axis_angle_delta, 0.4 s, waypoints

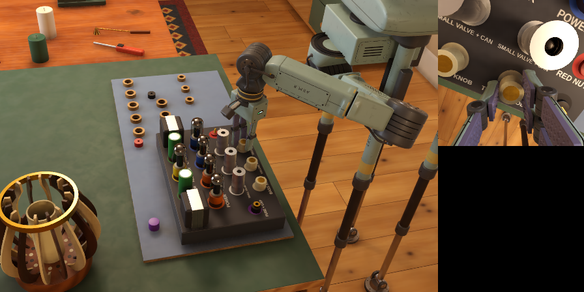R 510 145 86, 0 0 -100, 44 -90 1, 26. Base. Camera 881 1125 952, -22 -73 -65, -97 24 6

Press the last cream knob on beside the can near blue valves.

position: 0.1 0.0 0.2; rotation: 0.17 0.90 -0.39 0.1; gripper: 3.7
base: 0.0 0.0 0.0
